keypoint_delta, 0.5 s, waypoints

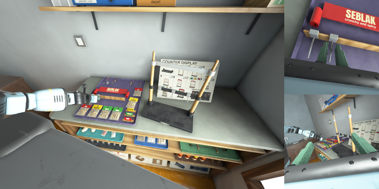R 458 291 94, -70 -18 69, 70 1 71, 101. L -356 558 574, 10 69 72, 99 1 -15, 20. Base. Head 21 42. Camera 585, 0 67 74, 100 0 0

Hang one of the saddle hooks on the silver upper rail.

R500500500 L500500500481500503519500497 B500500500
